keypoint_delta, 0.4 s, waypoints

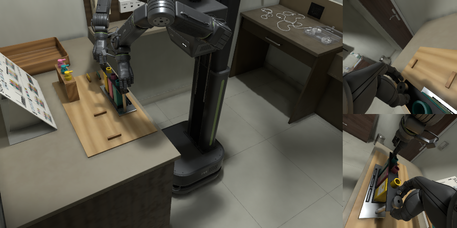R -294 743 1196, 0 100 0, 2 0 -100, 32, tips 12 17 105, 20 62 105, 6 62 105, -8 34 55, -18 33 50. L -179 746 1003, 0 100 0, -24 0 97, 33, tips 13 -17 104, 20 -62 105, 5 -62 105, -8 -34 55, -18 -33 50. Base. Camera 1698, 3 66 75, 100 -4 0

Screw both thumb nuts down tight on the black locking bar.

R500500500501499495500499505t500504500i500497500m500496500r500500500l500500500 L499500501503499494499499504t500496500i500504500m500504500r500500500l500500500 B500500500
